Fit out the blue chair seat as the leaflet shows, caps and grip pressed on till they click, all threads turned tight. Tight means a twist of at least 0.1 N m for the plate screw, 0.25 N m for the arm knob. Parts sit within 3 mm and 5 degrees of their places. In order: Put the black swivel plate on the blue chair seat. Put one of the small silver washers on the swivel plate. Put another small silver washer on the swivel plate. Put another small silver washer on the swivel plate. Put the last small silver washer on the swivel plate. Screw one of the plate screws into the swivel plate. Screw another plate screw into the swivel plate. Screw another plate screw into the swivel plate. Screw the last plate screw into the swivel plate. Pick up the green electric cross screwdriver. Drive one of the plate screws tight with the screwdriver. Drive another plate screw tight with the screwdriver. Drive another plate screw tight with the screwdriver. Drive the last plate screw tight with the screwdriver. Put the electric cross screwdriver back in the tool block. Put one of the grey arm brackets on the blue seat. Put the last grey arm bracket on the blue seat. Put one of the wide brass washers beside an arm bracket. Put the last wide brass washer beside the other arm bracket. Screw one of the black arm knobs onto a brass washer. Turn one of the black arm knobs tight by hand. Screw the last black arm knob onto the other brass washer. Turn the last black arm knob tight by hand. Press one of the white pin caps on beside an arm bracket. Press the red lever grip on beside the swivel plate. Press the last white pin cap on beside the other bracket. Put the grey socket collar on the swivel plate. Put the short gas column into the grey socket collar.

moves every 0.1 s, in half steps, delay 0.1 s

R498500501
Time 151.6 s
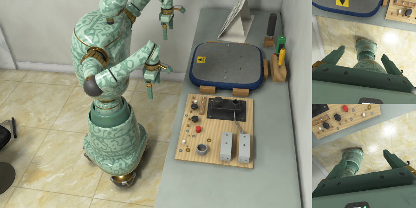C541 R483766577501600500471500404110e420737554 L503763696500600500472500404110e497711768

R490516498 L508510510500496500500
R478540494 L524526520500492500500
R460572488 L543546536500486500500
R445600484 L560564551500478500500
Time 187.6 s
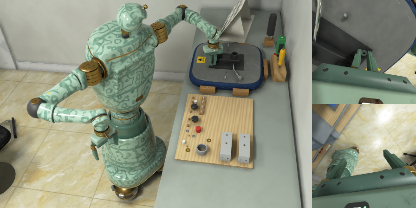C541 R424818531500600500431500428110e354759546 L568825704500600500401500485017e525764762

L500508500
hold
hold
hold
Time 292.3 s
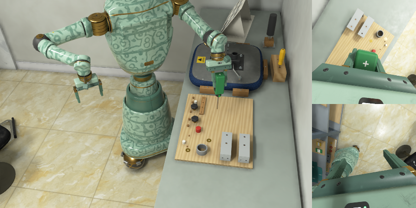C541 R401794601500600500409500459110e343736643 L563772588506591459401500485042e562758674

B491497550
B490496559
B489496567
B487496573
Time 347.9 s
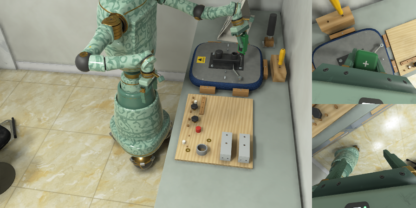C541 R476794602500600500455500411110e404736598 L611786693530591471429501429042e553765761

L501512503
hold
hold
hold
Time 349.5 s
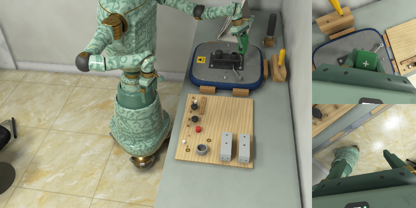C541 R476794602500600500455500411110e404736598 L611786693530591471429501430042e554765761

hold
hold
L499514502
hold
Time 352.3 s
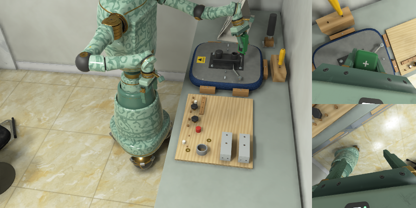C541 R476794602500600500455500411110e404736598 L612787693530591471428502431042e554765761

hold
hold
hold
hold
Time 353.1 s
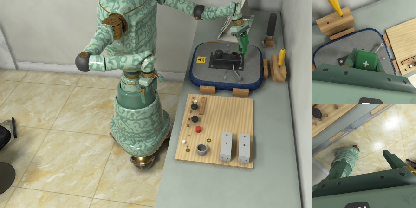C541 R476794602500600500455500411110e404736598 L611786693530591471428502431042e554765761

hold
hold
hold
hold
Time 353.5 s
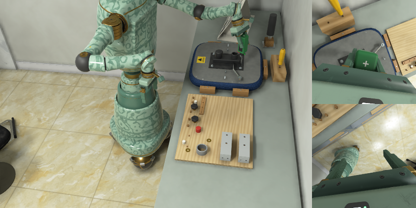C541 R476794602500600500455500411110e404736598 L612787693530591472428503431042e553765761

hold
hold
L498506499
L498508499
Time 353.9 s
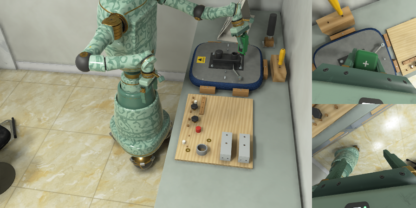C541 R476794602500600500455500411110e404736598 L612787693530591472428503431042e553765761

L497510501
L497512501
hold
hold
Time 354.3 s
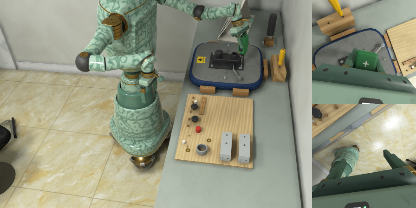C541 R476794602500600500455500411110e404736598 L612787693531591472428503431042e553766761

L498512499501502504500
hold
hold
hold
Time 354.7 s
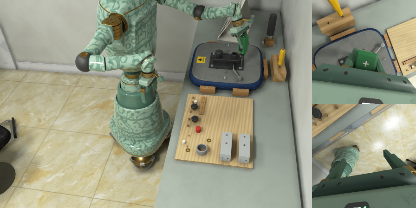C541 R476794602500600500455500411110e404736598 L612787693531591472427503432042e553765761

hold
hold
hold
L497512501
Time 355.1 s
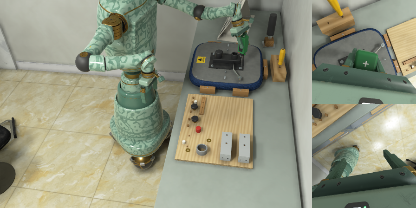C541 R476794602500600500455500411110e404736598 L612787693531591472427503432042e553765761

hold
hold
hold
hold
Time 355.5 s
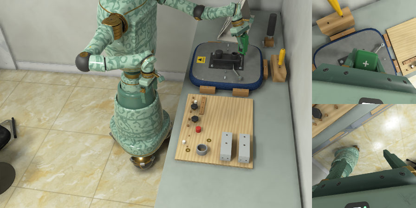C541 R476794602500600500455500411110e404736598 L612787693531591472427503432042e553765761

hold
L498514499
L498514499501502503500
hold
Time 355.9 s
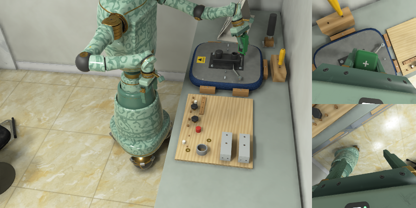C541 R476794602500600500455500411110e404736598 L612787693531591472427503432042e553765761

hold
hold
hold
hold
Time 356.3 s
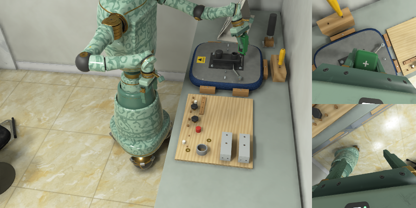C541 R476794602500600500455500411110e404736598 L612787693531591472427504432042e553765761

hold
L499508502
L497502501
L499494502
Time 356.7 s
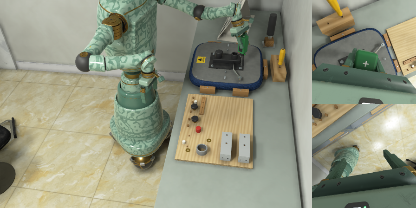C541 R476794602500600500455500411110e404736598 L612787693530591472427503432042e553765761

L497486501
L498476499
L498476499
L499484502
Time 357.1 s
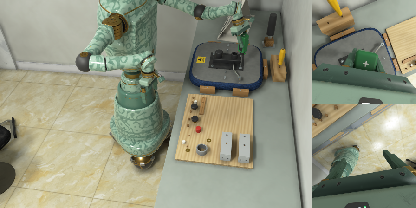C541 R476794602500600500455500411110e404736598 L612785693529591472427503432042e554764761

hold
hold
hold
L498506499497500503500
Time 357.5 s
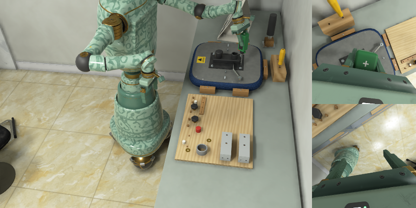C541 R476794602500600500455500411110e404736598 L612784693529591472427503432042e554763760

L498514499495500507500
L499510502496500505500
hold
hold
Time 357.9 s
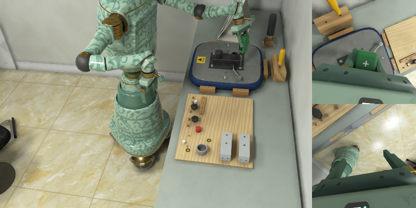C541 R476794602500600500455500411110e404736598 L612786693526592470426499432042e554764761

hold
L497502501
L499506502
L499510502
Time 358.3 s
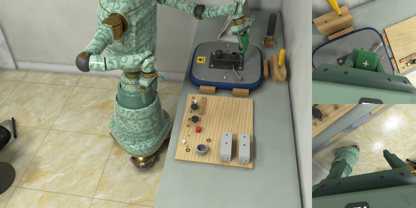C541 R476794602500600500455500411110e404736598 L612786693526592470427499432042e554764761

L500512500
hold
hold
hold
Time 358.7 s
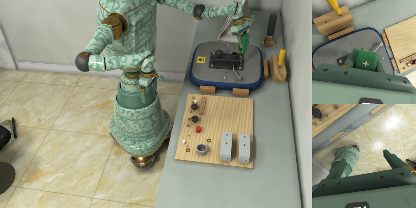C541 R476794602500600500455500411110e404736598 L612786693527591470427499432042e554764761

hold
hold
hold
hold
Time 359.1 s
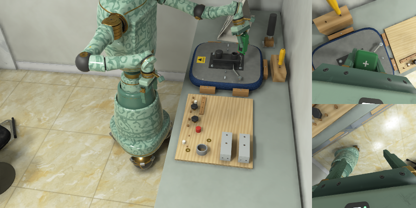C541 R476794602500600500455500411110e404736598 L612786693527591469427499432042e554764761

hold
hold
hold
hold
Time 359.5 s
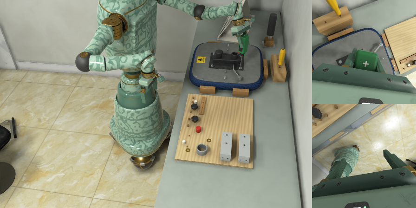C541 R476794602500600500455500411110e404736598 L612787693527591469427499432042e554765761

L499510502
hold
hold
L497512503
hold
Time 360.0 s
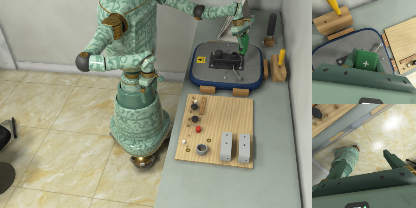C541 R476794602500600500455500411110e404736598 L612787693527591469427499432042e554765761

L499512502503502503500
L499512502503504503500
hold
hold
hold
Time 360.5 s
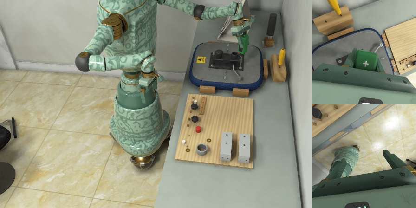C541 R476794602500600500455500411110e404736598 L612787693528591469427498431042e554765761

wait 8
L497514501504504501500
hold
L497512501
hold
hold
L499512504
hold
hold
hold
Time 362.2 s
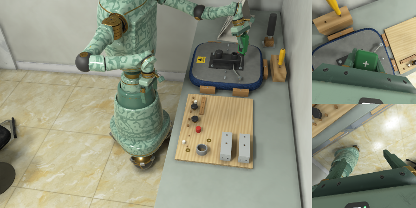C541 R476794602500600500455500411110e404736598 L612787693528591469427499432042e554765761

L499512502504504501500
hold
hold
L499514504
hold
L499512504
hold
hold
L499512502504504501500
hold
hold
hold
L499514504
L499514504504504501500
L499512504
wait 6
L501514503
hold
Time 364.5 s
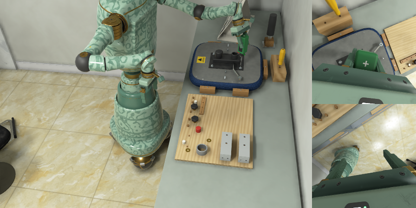C541 R476794602500600500455500411110e404736598 L612787693528591468426499433042e554765761

L499512504504504501500
hold
hold
hold
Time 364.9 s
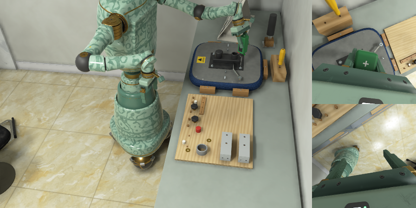C541 R476794602500600500455500411110e404736598 L612787693527591468426499433042e554765762

hold
L501514503
hold
L499512502506504502500
hold
L499514504
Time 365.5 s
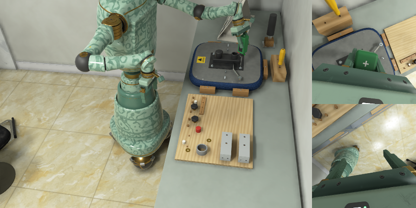C541 R476794602500600500455500411110e404736598 L612787693527591468426499433042e554765761

hold
L499512504504504501500
hold
hold
hold
hold
L501514504
hold
L501512504
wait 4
L499508504504500501500
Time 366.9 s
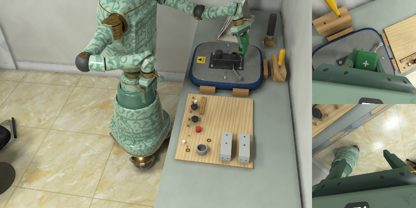C541 R476794602500600500455500411110e404736598 L612787693527591468425499434042e554765761

L501502504504496501500
L501496504504494501500
L499488504
L497478503
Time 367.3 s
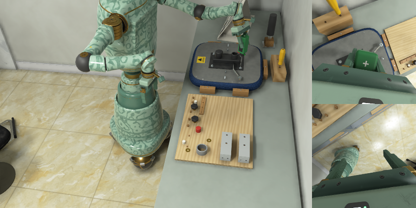C541 R476794602500600500455500411110e404736598 L612787693527591469427499431042e554765761

L497476503504500499500
L499486502
L500494500
hold
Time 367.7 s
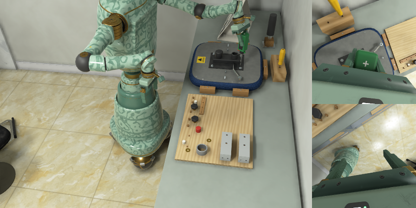C541 R476794602500600500455500411110e404736598 L612784693527592471427500431042e554763760

hold
L496506501
L496514501
L497512501
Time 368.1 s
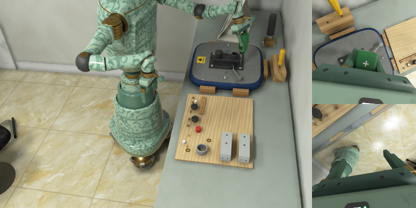C541 R476794602500600500455500411110e404736598 L611785693527592471427500431042e554763760

hold
hold
hold
L497500501
L497506501
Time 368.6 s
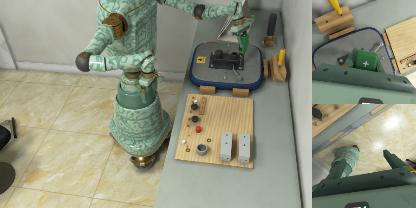C541 R476794602500600500455500411110e404736598 L611786693527592471427500431042e554764761

L499510502
L499514502
L500514500502500501500
hold
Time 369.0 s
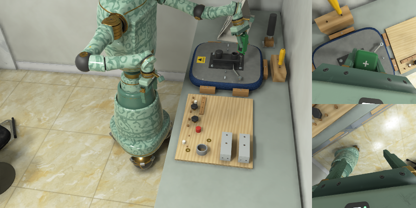C541 R476794602500600500455500411110e404736598 L611786693528591471427501431042e554765761

hold
L499512502
hold
hold
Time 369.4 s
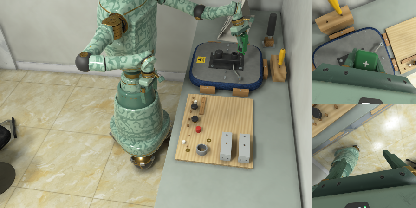C541 R476794602500600500455500411110e404736598 L611786693528592472427501431042e554764761

L502510501
hold
L500510500500502500500
hold
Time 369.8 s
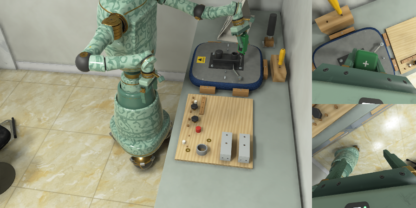C541 R476794602500600500455500411110e404736598 L611786693528592472427501431042e554764761

L499512502
hold
hold
hold
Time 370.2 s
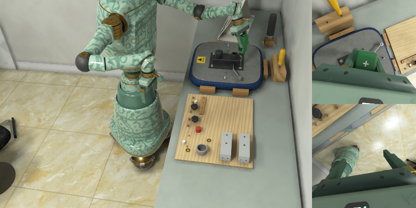C541 R476794602500600500455500411110e404736598 L611786693529591471427501432042e554765761

hold
hold
hold
L500510500
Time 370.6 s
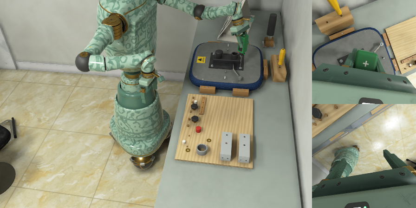C541 R476794602500600500455500411110e404736598 L611786693528591471427501432042e554765761

hold
hold
L499512502
hold
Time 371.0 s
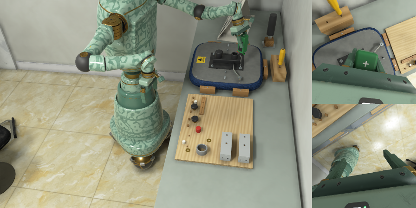C541 R476794602500600500455500411110e404736598 L611786693528591471427501432042e554765761

hold
hold
L501512503504502501500
hold
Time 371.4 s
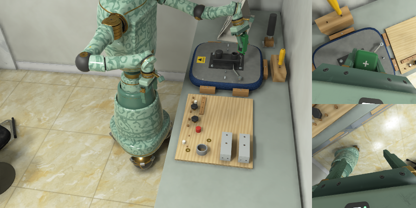C541 R476794602500600500455500411110e404736598 L611786693528591471427501432042e554765761

L500512500
hold
hold
L500506500
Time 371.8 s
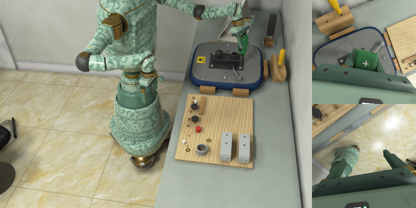C541 R476794602500600500455500411110e404736598 L611787693528592472426502432042e554765761

L499508502
L499510502
hold
L500510500
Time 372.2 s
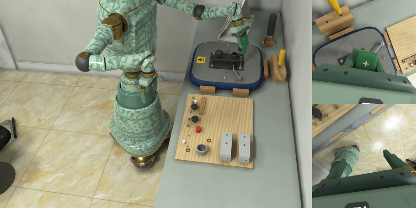C541 R476794602500600500455500411110e404736598 L611787694528592472426502432042e553765761

hold
hold
L500512500
hold
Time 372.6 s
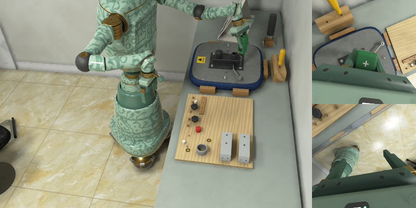C541 R476794602500600500455500411110e404736598 L611787694528592472426502432042e554765761

hold
L500510500
L500510500499502502500
hold
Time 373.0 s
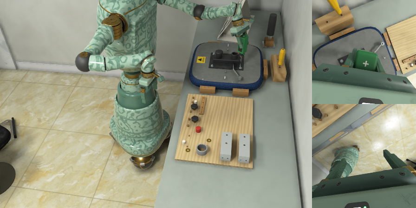C541 R476794602500600500455500411110e404736598 L611787693528592472426502433042e554765761

hold
hold
hold
hold
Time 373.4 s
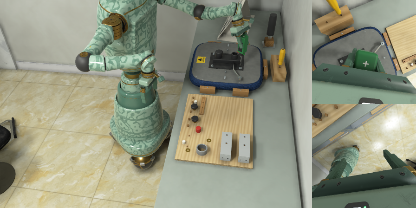C541 R476794602500600500455500411110e404736598 L611787694528592472426502433042e554765761

hold
hold
hold
L500512500
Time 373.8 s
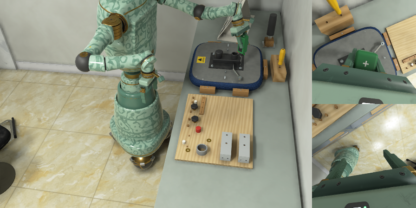C541 R476794602500600500455500411110e404736598 L611787694528592472426502433042e554765761

hold
L500510500
hold
hold
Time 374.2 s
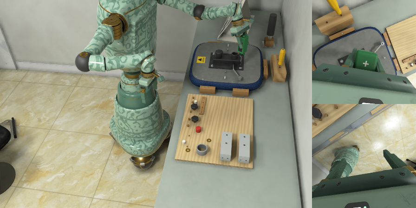C541 R476794602500600500455500411110e404736598 L611787694528592472426502433042e554765761

hold
hold
hold
hold
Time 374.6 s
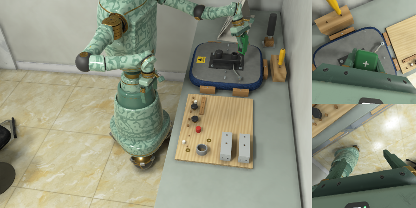C541 R476794602500600500455500411110e404736598 L611787694528592472426502433042e554765761

hold
hold
L500512500500502500500
L498510499
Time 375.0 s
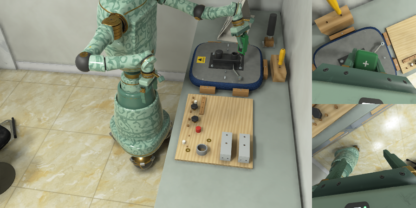C541 R476794602500600500455500411110e404736598 L611787694528592472426502433042e554765761

hold
hold
L500512500
hold
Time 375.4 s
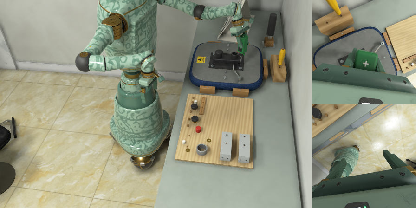C541 R476794602500600500455500411110e404736598 L611787693528592472425503433042e553765761

hold
hold
L500510500
hold
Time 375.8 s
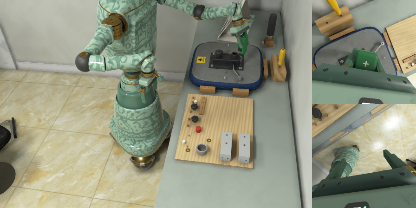C541 R476794602500600500455500411110e404736598 L611787693528592472425502433042e553765761

hold
hold
L500512500
hold
